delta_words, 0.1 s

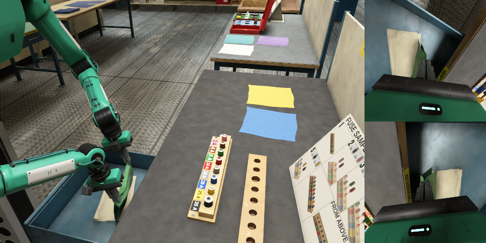R -256 762 685, 25 97 0, -97 25 2, 2. L -251 744 884, 27 96 -1, 96 -27 -3, 2. Base. Camera 1555, -1 54 84, 100 3 0

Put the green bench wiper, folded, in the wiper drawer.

R left 11 down 6 away 3 cw 2 close 1 L left 3 down 5 away 3 cw 2 close 2 B500500500
